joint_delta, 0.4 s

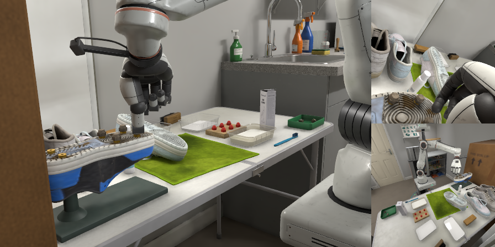R joints -60 10 100 -74 99 82, 449 347 866, 11 -7 -99, 75 -65 13, 9, tips 24 45 154, 25 88 157, 9 62 105, -14 57 94, -31 56 85. Torso joints 282. Base. Camera -164 844 1072, 66 -71 -24, -73 -68 -3

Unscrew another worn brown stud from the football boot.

R514602373464711519501t500500500i500500500m500500500r500500500l500500500 B500500500
